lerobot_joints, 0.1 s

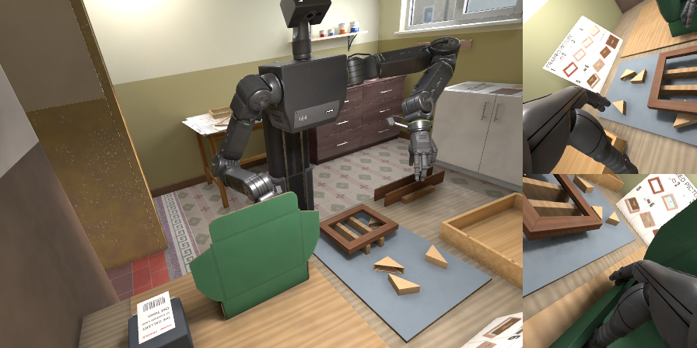R joints -28 20 14 128 -147 69 165, 332 -284 879, -5 -1 -100, 96 28 -5, 81, tips 13 -11 103, 20 89 104, 5 90 105, -9 33 56, -17 32 51. L joints 103 58 -125 132 48 -40 53, 422 138 1025, 0 0 -100, -77 64 0, 81, tips 13 11 103, 20 -89 104, 5 -90 105, -8 -34 56, -18 -33 50. Torso joints 831. Base. Camera 909 -593 1442, -83 36 -43, 46 88 -13
{"right_j1.pos": -28.3, "right_j2.pos": 20.0, "right_j3.pos": 13.6, "right_j4.pos": 128.4, "right_j5.pos": -147.0, "right_j6.pos": 68.9, "right_j7.pos": 165.2, "right_grip.pos": 100, "right_thumb_x.pos": 12.7, "right_thumb_y.pos": -10.6, "right_thumb_z.pos": 103.2, "right_index_x.pos": 19.7, "right_index_y.pos": 89.0, "right_index_z.pos": 104.3, "right_middle_x.pos": 5.3, "right_middle_y.pos": 89.8, "right_middle_z.pos": 105.2, "right_ring_x.pos": -8.6, "right_ring_y.pos": 33.5, "right_ring_z.pos": 55.8, "right_little_x.pos": -17.4, "right_little_y.pos": 31.8, "right_little_z.pos": 51.3, "left_j1.pos": 103.3, "left_j2.pos": 58.0, "left_j3.pos": -124.9, "left_j4.pos": 131.8, "left_j5.pos": 47.8, "left_j6.pos": -40.4, "left_j7.pos": 53.0, "left_grip.pos": 100, "left_thumb_x.pos": 12.7, "left_thumb_y.pos": 10.6, "left_thumb_z.pos": 103.2, "left_index_x.pos": 19.7, "left_index_y.pos": -89.0, "left_index_z.pos": 104.3, "left_middle_x.pos": 5.5, "left_middle_y.pos": -89.5, "left_middle_z.pos": 105.2, "left_ring_x.pos": -8.4, "left_ring_y.pos": -33.6, "left_ring_z.pos": 55.8, "left_little_x.pos": -18.1, "left_little_y.pos": -32.7, "left_little_z.pos": 50.2, "t1.pos": 831.3, "forward.pos": 0.0, "left.pos": 0.0, "turn_left.pos": 0.0}

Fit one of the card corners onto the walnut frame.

{"right_j1.pos": -27.9, "right_j2.pos": 23.8, "right_j3.pos": 14.3, "right_j4.pos": 129.7, "right_j5.pos": -141.8, "right_j6.pos": 71.0, "right_j7.pos": 163.1, "right_grip.pos": 100, "right_thumb_x.pos": 12.5, "right_thumb_y.pos": -10.3, "right_thumb_z.pos": 103.3, "right_index_x.pos": 19.7, "right_index_y.pos": 89.0, "right_index_z.pos": 104.3, "right_middle_x.pos": 5.5, "right_middle_y.pos": 89.6, "right_middle_z.pos": 105.3, "right_ring_x.pos": -8.7, "right_ring_y.pos": 33.5, "right_ring_z.pos": 56.2, "right_little_x.pos": -17.1, "right_little_y.pos": 31.8, "right_little_z.pos": 51.2, "left_j1.pos": 103.3, "left_j2.pos": 58.0, "left_j3.pos": -124.9, "left_j4.pos": 131.8, "left_j5.pos": 47.8, "left_j6.pos": -40.4, "left_j7.pos": 53.0, "left_grip.pos": 100, "left_thumb_x.pos": 12.7, "left_thumb_y.pos": 10.4, "left_thumb_z.pos": 103.3, "left_index_x.pos": 19.7, "left_index_y.pos": -89.0, "left_index_z.pos": 104.2, "left_middle_x.pos": 5.5, "left_middle_y.pos": -89.5, "left_middle_z.pos": 105.3, "left_ring_x.pos": -8.5, "left_ring_y.pos": -33.7, "left_ring_z.pos": 56.2, "left_little_x.pos": -18.3, "left_little_y.pos": -32.8, "left_little_z.pos": 50.7, "t1.pos": 831.2, "forward.pos": 0.0, "left.pos": 0.0, "turn_left.pos": 0.0}
